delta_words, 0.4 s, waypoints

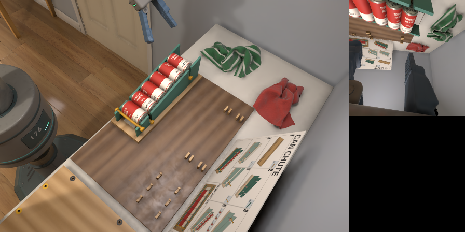R 17 587 710, 64 69 -33, 61 -20 77, 90. Base. Camera 885, 4 86 51, 100 -5 0

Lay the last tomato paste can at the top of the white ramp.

done
